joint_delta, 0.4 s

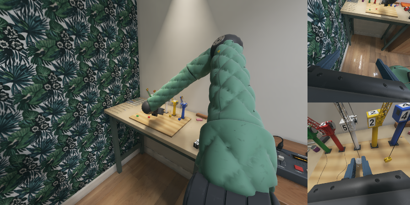R joints -15 123 -21 113 51 -75 -48, 567 -844 51, 5 -86 -50, -100 -6 0, 18. L joints 63 20 -36 94 88 -89 143, 830 -31 197, 1 -76 -65, -99 7 -11, 110. Torso joints 491. Camera 114 -81 477, 53 -77 -37, -82 -57 1

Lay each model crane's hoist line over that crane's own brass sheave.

R499500500501496498504530
